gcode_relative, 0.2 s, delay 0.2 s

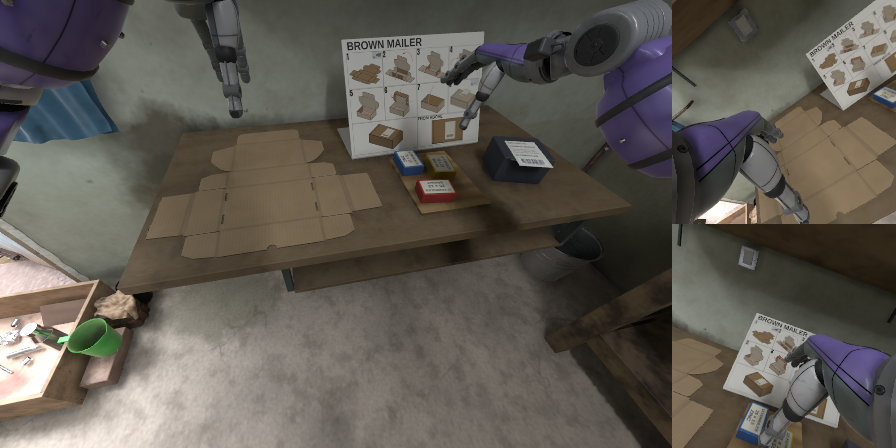R 644 -350 1042, 37 28 -88, 93 -6 37, 96, tips 15 -12 123, 21 106 124, 4 106 125, -13 107 122. L 560 43 1118, 0 0 -100, -100 0 0, 96, tips 15 12 123, 21 -106 124, 4 -106 125, -13 -107 122. Base. Camera 182 -16 1245, 66 -13 -74, -19 -98 0

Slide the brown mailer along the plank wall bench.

T1 G91 G1 X34.5 Y42.2 Z-17.4 A-2.9 B-0.2 C2.3 S96.0
